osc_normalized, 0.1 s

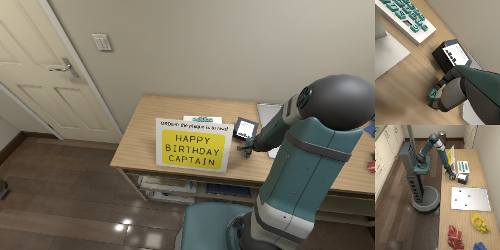R 451 -94 20, -18 -7 -98, 98 -11 -17, 13, tips 15 27 124, 15 65 126, 7 44 74. Base. Camera 16 182 747, 63 7 -77, 12 -99 0

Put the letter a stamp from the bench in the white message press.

[0.000, 0.000, 0.000, 0.000, 0.000, 0.000, 1.00, 0.000, -0.011, -0.006, -0.002, -0.009, 0.000, 0.000, 0.000, 0.000, 0.000, 0.000, 0.000]
